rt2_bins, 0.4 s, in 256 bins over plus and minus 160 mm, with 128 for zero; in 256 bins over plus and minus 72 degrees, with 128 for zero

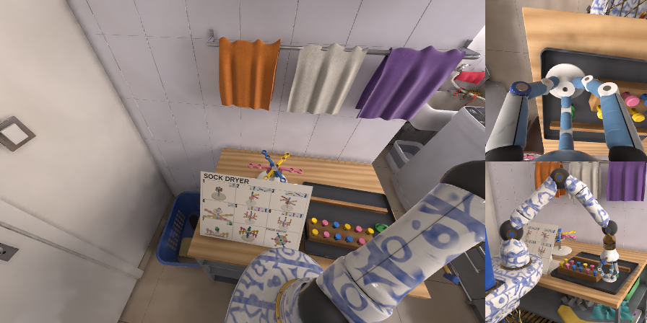R 297 -404 80, 0 0 -100, 42 91 0, 24, tips 0 -21 146, 16 10 146, -17 10 145. Base. Camera 18 164 797, 66 11 -74, 17 -99 0

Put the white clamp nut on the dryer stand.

0 155 174 147 128 128 148 238 128 128 128 128 128 128 128 128 128 128 128 128
